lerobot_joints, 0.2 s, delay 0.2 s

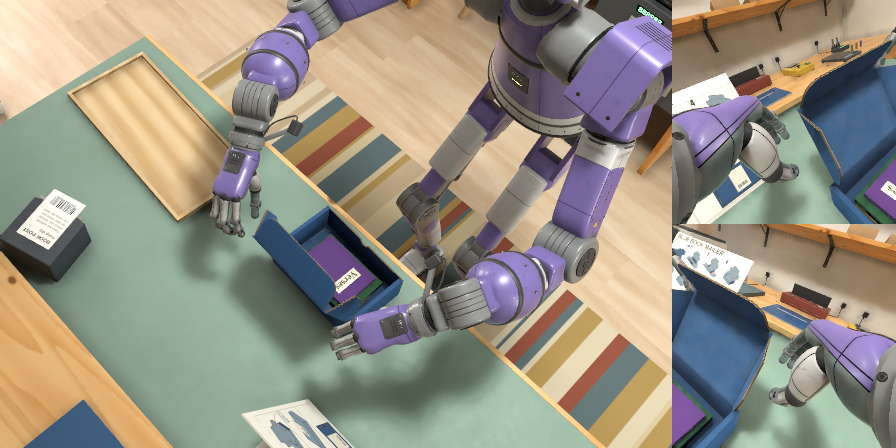R joints 62 40 -36 94 56 -48 16, 605 -138 893, 13 36 -92, 93 29 24, 40, tips 15 20 124, 21 74 126, 4 74 125, -13 75 122. L joints 51 20 -7 94 46 -67 -3, 604 152 894, 13 -37 -92, -93 28 -24, 41, tips 15 -19 124, 21 -74 126, 4 -75 125, -13 -75 121. Torso joints 430. Base. Camera 1036 451 2167, -38 -33 -87, -74 67 7
{"right_j1.pos": 61.6, "right_j2.pos": 39.7, "right_j3.pos": -36.4, "right_j4.pos": 93.9, "right_j5.pos": 56.0, "right_j6.pos": -48.0, "right_j7.pos": 15.9, "right_grip.pos": 41, "right_thumb_x.pos": 14.8, "right_thumb_y.pos": 19.6, "right_thumb_z.pos": 124.3, "right_index_x.pos": 20.7, "right_index_y.pos": 74.2, "right_index_z.pos": 125.6, "right_middle_x.pos": 4.0, "right_middle_y.pos": 74.4, "right_middle_z.pos": 125.3, "right_ring_x.pos": -12.7, "right_ring_y.pos": 75.4, "right_ring_z.pos": 121.9, "left_j1.pos": 51.4, "left_j2.pos": 19.8, "left_j3.pos": -7.0, "left_j4.pos": 93.9, "left_j5.pos": 45.8, "left_j6.pos": -67.1, "left_j7.pos": -3.0, "left_grip.pos": 42, "left_thumb_x.pos": 14.7, "left_thumb_y.pos": -19.1, "left_thumb_z.pos": 124.4, "left_index_x.pos": 21.3, "left_index_y.pos": -74.3, "left_index_z.pos": 125.8, "left_middle_x.pos": 4.0, "left_middle_y.pos": -75.0, "left_middle_z.pos": 124.7, "left_ring_x.pos": -12.7, "left_ring_y.pos": -75.1, "left_ring_z.pos": 121.3, "t1.pos": 429.9, "forward.pos": 0.0, "left.pos": 0.0, "turn_left.pos": 0.0}

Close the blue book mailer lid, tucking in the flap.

{"right_j1.pos": 60.0, "right_j2.pos": 35.6, "right_j3.pos": -37.3, "right_j4.pos": 98.3, "right_j5.pos": 46.7, "right_j6.pos": -48.7, "right_j7.pos": 23.0, "right_grip.pos": 42, "right_thumb_x.pos": 14.8, "right_thumb_y.pos": 20.0, "right_thumb_z.pos": 124.5, "right_index_x.pos": 20.7, "right_index_y.pos": 74.4, "right_index_z.pos": 125.6, "right_middle_x.pos": 4.0, "right_middle_y.pos": 73.8, "right_middle_z.pos": 125.4, "right_ring_x.pos": -12.7, "right_ring_y.pos": 75.2, "right_ring_z.pos": 121.9, "left_j1.pos": 49.6, "left_j2.pos": 16.2, "left_j3.pos": -10.1, "left_j4.pos": 98.6, "left_j5.pos": 39.8, "left_j6.pos": -65.7, "left_j7.pos": 1.6, "left_grip.pos": 42, "left_thumb_x.pos": 14.6, "left_thumb_y.pos": -19.7, "left_thumb_z.pos": 124.7, "left_index_x.pos": 21.3, "left_index_y.pos": -74.3, "left_index_z.pos": 125.8, "left_middle_x.pos": 4.0, "left_middle_y.pos": -74.9, "left_middle_z.pos": 124.8, "left_ring_x.pos": -12.7, "left_ring_y.pos": -74.9, "left_ring_z.pos": 121.3, "t1.pos": 429.9, "forward.pos": 0.1, "left.pos": 0.0, "turn_left.pos": 0.0}
